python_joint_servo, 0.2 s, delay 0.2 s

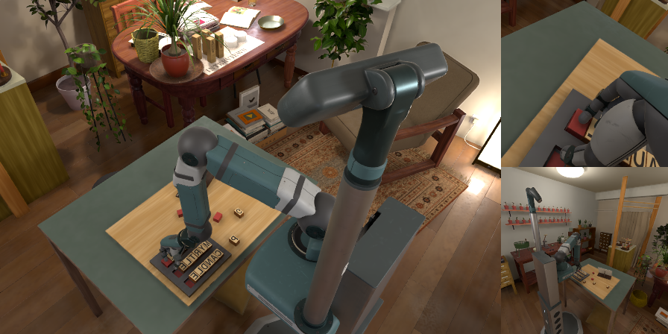R joints -23 62 121 -37 26, 463 201 49, -10 24 -97, 100 5 -9, 22, tips 15 20 124, 16 70 124, 6 44 74. Torso joints 801. Base. Camera -181 559 1247, 45 -53 -72, -75 -66 3
arm.servo_j([-0.400, 1.078, 2.109, -0.646, 0.448])
arm.gripper.move(0.022)
arm.move_thumb(0.015, 0.020, 0.124)
arm.move_index(0.016, 0.070, 0.124)
arm.move_middle(0.006, 0.044, 0.074)
torso.move(0.801)
base.move(0.000, 0.000, 0.000)

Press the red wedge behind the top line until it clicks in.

arm.servo_j([-0.405, 1.111, 2.083, -0.634, 0.453])
arm.gripper.move(0.025)
arm.move_index(0.015, 0.077, 0.126)
arm.move_middle(0.006, 0.043, 0.074)
torso.move(0.799)
